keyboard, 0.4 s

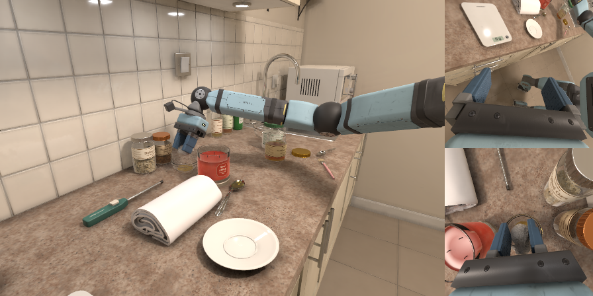R -125 289 784, -35 82 -44, -78 0 62, 32. L 14 115 -78, -8 58 81, 87 -36 34, 94. Camera 372, 0 35 94, 100 0 0

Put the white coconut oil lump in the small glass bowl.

R> d1 f37 w2 x1
